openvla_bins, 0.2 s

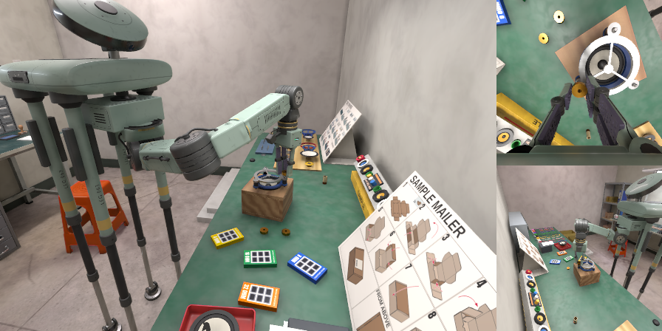R 129 15 887, 2 92 39, -61 -30 73, 24. Base. Camera 533, -2 -92 -40

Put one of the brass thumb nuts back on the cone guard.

128 131 129 128 128 128 41 128 128 128
